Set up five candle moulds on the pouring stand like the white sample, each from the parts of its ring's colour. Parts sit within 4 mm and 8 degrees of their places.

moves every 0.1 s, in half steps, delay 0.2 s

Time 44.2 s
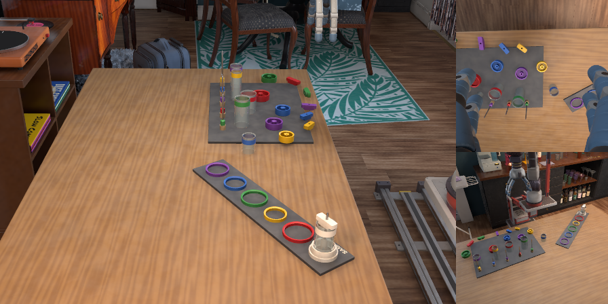C529 R565611624500600499502499400126t518426647i518574647m482574647r482426647e642547569

hold
B500497500
B500489500
B500479500
B500468499
B500459499
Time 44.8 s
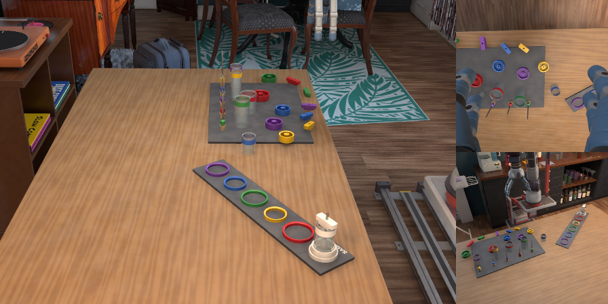C529 R565611627500600499502499400126t518426647i518574647m482574647r482426647e642547571

B500450499
B500443500
B501438499
B501435499
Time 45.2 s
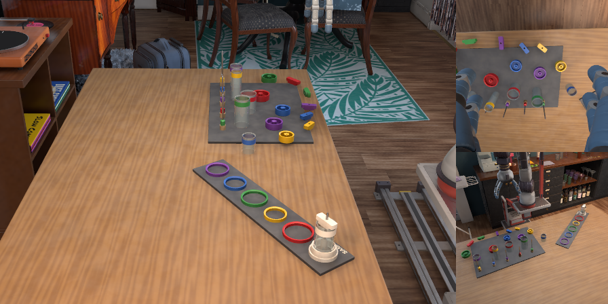C529 R565611646500600499501499400126t518426647i518574647m482574647r482426647e642547588

B500434499
B500433499
B501435499
B501438499
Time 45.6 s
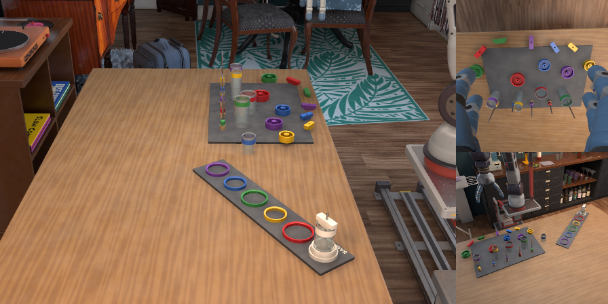C529 R565611675500600499501499400126t518426647i518574647m482574647r482426647e641547616

B500443500
B500450500
B501458500
B501467499
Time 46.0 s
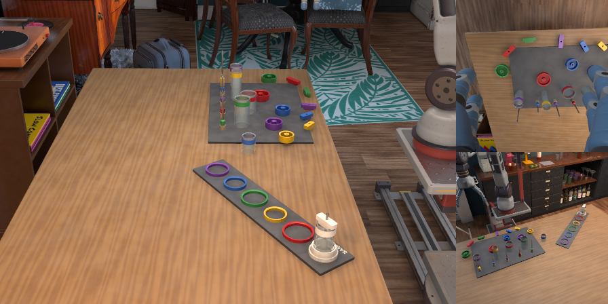C529 R564611704500600499501499400126t518426647i518574647m482574647r482426647e641547649

B500476499
B500487500
hold
hold
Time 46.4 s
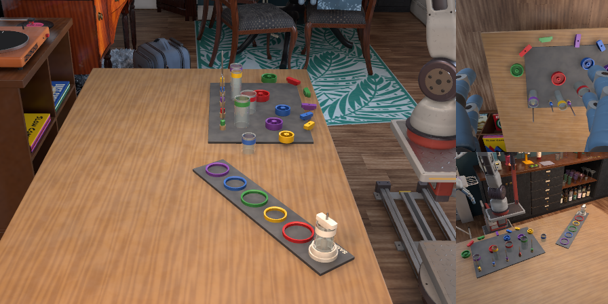C529 R564611716500600499501499400126t518426647i518574647m482574647r482426647e641547659

hold
hold
hold
R491510493500502500500t500503500i500497500m500497500r500503500
R481524485500504500500t500506500i500494500m500494500r500506500
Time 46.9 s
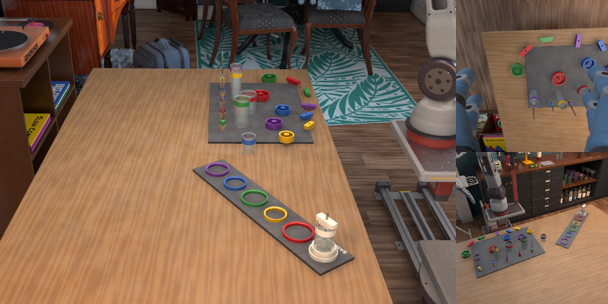C529 R564611715500600499501499400126t518426647i518574647m482574647r482426647e641547660

R468548472500506500500t500509500i500491500m500491500r500509500
R459566465500510500500t500510500i500490500m500490500r500510500
R453578460500516500500t500509500i500490500m500490500r500511500
R451582461500518500500t500507500i500489500m500489500r500511500
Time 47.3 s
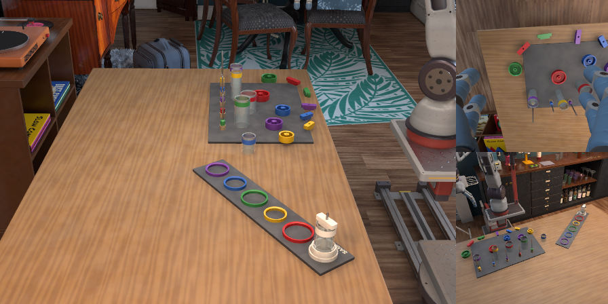C529 R560617712500600499498499400119t518432647i518567647m482567647r482433647e639547660

R454584461500520500500t500506500i500489500m500489500r500511500
R454586461499520502500t500505500i500489500m500489500r500511500
R454584461500520503500t500506500i500496500m500496500r500504500
R453584463502522501500t500507500i500496500m500496500r500504500
